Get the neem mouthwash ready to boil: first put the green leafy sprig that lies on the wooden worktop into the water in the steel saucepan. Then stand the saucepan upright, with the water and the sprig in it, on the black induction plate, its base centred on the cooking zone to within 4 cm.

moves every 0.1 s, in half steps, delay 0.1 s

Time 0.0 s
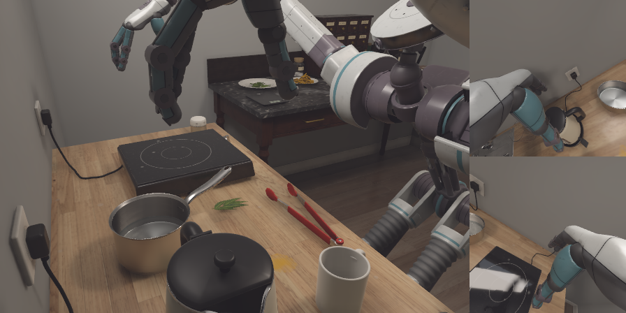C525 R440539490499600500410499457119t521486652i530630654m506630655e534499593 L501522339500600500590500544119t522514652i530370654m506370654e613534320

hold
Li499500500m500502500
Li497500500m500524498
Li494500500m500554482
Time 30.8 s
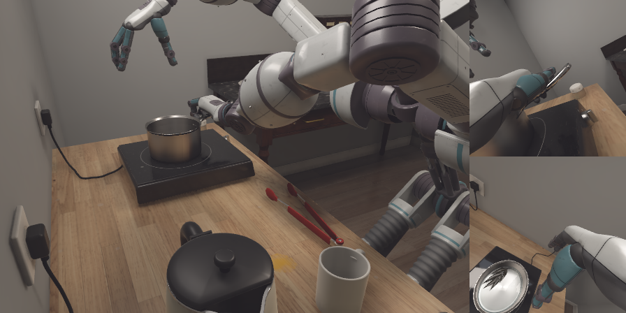C525 R440539490499600500410499457119t521486652i530630654m506630655e533499593 L477592507466580549555559442000t584383599i533408626m507404633e558511377

L502438499t500500499
L504420498t499499499
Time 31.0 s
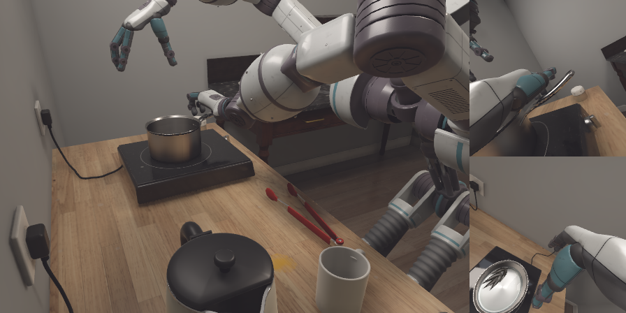C525 R440539490499600500410499457119t521486652i530630654m506630655e533499593 L477588507466580549555559442000t584383599i533402630m507397637e559509377

L510412498
L533416495
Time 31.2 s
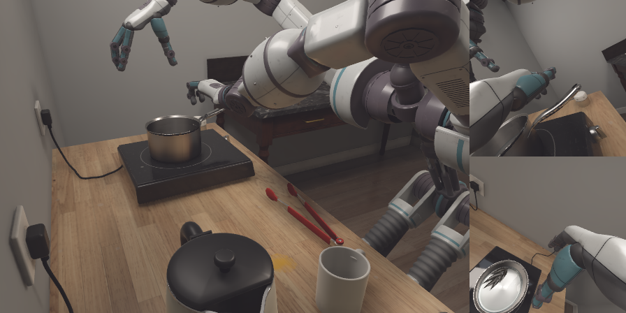C525 R440539490499600500410499457119t521486652i530630654m506630655e533499593 L478577507466580549555559441000t583383599i533400630m507395638e565501378

L557430491
L579450487
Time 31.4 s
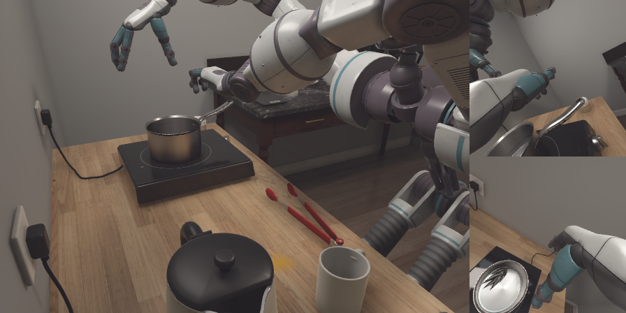C525 R440539490500600500410500457119t521486652i530630654m506630655e533499593 L481571506466580549555559441000t583382599i533400630m507395638e568497378

L586464484e562460472
L573478487500502500500e544484465
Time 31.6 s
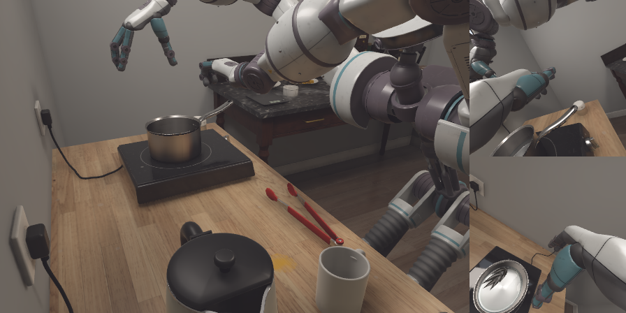C525 R440539490499600500410499457119t521486652i530630654m506630655e533499593 L493565504465580549555560442000t583382599i533400630m507395638e579488375

L547486489502504499500
L523496493
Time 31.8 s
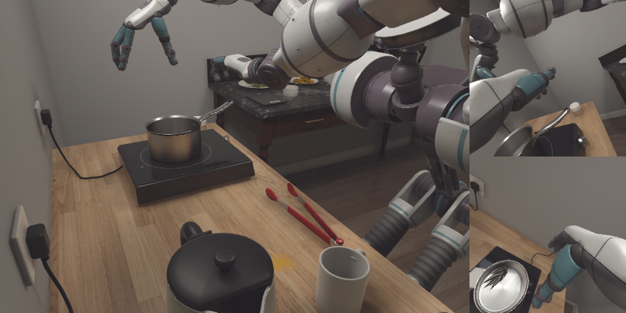C525 R440539490499600500410499457119t521486652i530630654m506630655e533499593 L498563503465580549554560441000t583382599i533400630m507395638e581488373

hold
hold
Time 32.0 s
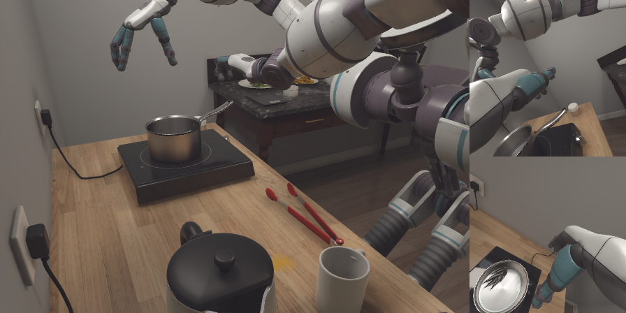C525 R440539490499600500410499457119t521486652i530630654m506630655e533499593 L499563503466580550554560441000t583382599i533400630m507395638e582488370

hold
hold
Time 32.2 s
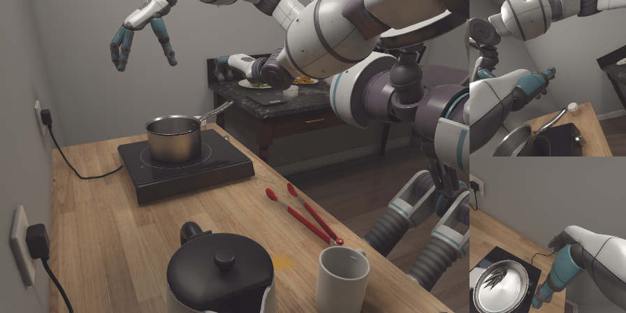C525 R440539490499600500410499457119t521486652i530630654m506630655e533499593 L499563503466580550554560441000t583382599i533400630m507395638e582488370

hold
hold
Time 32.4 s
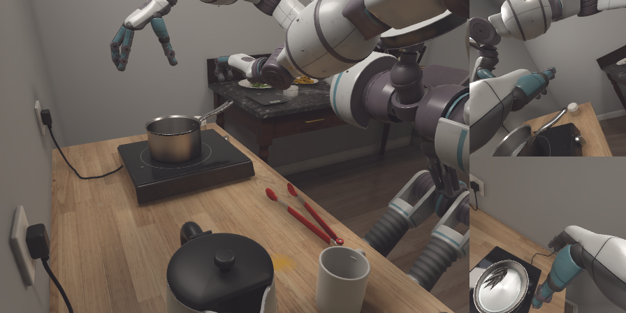C525 R440539490499600500410499457119t521486652i530630654m506630655e533499593 L499563503466580550554560441000t583382599i533400630m507395638e582488370

hold
hold
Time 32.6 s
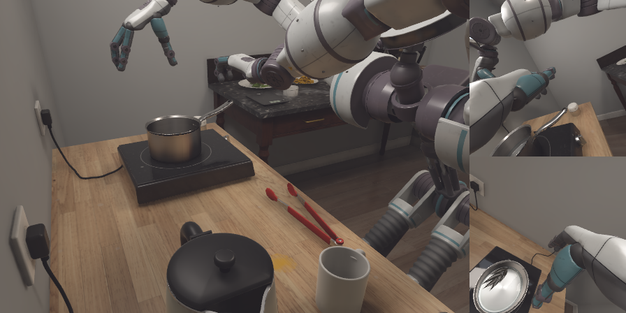C525 R440539490499600500410499457119t521486652i530630654m506630655e533499593 L499563503466580550554560441000t583382599i533400630m507395638e582488370

hold
hold
